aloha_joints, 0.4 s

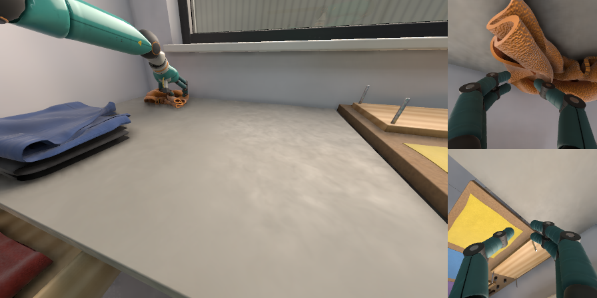R joints 130 81 -90 128 100 -80 30, 431 -196 1014, 23 -1 -97, 71 69 16, 27, tips 0 -23 145, 12 21 147, -12 21 147. L joints 88 49 -67 37 -110 37 122, 814 396 844, 70 10 -71, -24 96 -11, 38, tips 0 28 145, 12 -27 146, -12 -27 146. Torso joints 424. Base. Head 14 32. Camera 189 22 979, 83 21 -52, 25 -97 0
[1.545, 0.856, -1.166, 0.645, -1.926, 0.649, 2.131, 0.30, 0.000, 0.028, 0.145, 0.012, -0.027, 0.146, -0.012, -0.027, 0.146, 2.267, 1.418, -1.565, 2.231, 1.750, -1.399, 0.516, 0.21, 0.000, -0.023, 0.145, 0.012, 0.021, 0.147, -0.012, 0.021, 0.147, 0.424, 0.000, 0.000, 0.000, 0.250, 0.550]

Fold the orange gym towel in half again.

[1.540, 0.832, -1.159, 0.600, -1.912, 0.632, 2.099, 0.30, 0.000, 0.029, 0.146, 0.012, -0.027, 0.146, -0.012, -0.027, 0.147, 2.267, 1.418, -1.565, 2.231, 1.750, -1.399, 0.516, 0.21, 0.000, -0.023, 0.146, 0.012, 0.021, 0.147, -0.012, 0.021, 0.147, 0.424, 0.000, 0.000, 0.000, 0.252, 0.549]
